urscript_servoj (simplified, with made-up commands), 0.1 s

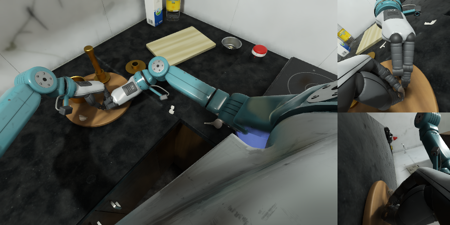R joints 31 23 -24 84 89 -61 -101, 525 -87 34, 47 44 -77, -21 90 39, 8, tips 15 31 124, 15 63 125, 6 44 74. L joints 69 3 -68 53 81 -58 -37, 546 -60 34, -8 -3 -100, -26 97 -1, 0, tips 16 -41 124, 22 -58 125, 4 -55 125. Torso joints 310. Base. Head -37 57. Camera 122 -41 532, 43 -32 -84, -60 -80 0
right: servoj([0.5385, 0.4026, -0.4257, 1.4605, 1.5598, -1.0699, -1.7654])
right: rq_move(234)
right: set_thumb([0.015, 0.031, 0.124])
right: set_index([0.015, 0.063, 0.125])
right: set_middle([0.006, 0.044, 0.074])
left: servoj([1.1961, 0.0515, -1.1822, 0.9178, 1.4120, -1.0160, -0.6403])
left: rq_move(255)
left: set_thumb([0.016, -0.041, 0.124])
left: set_index([0.022, -0.058, 0.125])
left: set_middle([0.004, -0.055, 0.125])
set_torso([0.310])
set_base([0.000, 0.000, 0.0000])
set_head([-0.6417, 1.0000])

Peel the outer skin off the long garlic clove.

right: servoj([0.5401, 0.4038, -0.4209, 1.4521, 1.5615, -1.0687, -1.7695])
right: rq_move(227)
right: set_thumb([0.017, 0.025, 0.125])
right: set_index([0.015, 0.058, 0.124])
left: servoj([1.1874, 0.0501, -1.1855, 0.9096, 1.4131, -1.0174, -0.6501])
left: set_thumb([0.017, -0.058, 0.117])
left: set_index([0.020, -0.040, 0.118])
left: set_middle([0.005, -0.047, 0.122])
set_base([0.000, 0.000, -0.0004])
